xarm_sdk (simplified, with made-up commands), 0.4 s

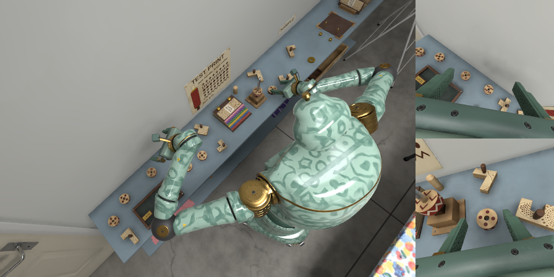R 489 -282 65, 75 14 -65, 18 -98 0, 67. L 467 406 309, 59 42 -69, 59 -81 1, 110. Base. Camera 29 382 1182, 36 -15 -92, -57 -82 -9
right.set_servo_cartesian([489.3, -281.5, 65.3, -179.9, -49.6, 10.2])
right.set_gripper_position(517)
left.set_servo_cartesian([466.8, 406.0, 308.9, 179.3, -46.6, 36.5])
left.set_gripper_position(850)
base.move(0.0, 0.0, 0.0)

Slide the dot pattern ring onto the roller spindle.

right.set_servo_cartesian([503.7, -278.4, 36.2, -179.9, -49.8, 10.4])
left.set_servo_cartesian([467.1, 406.1, 308.7, 179.3, -46.6, 36.5])
base.move(-0.1, -0.1, 0.0)
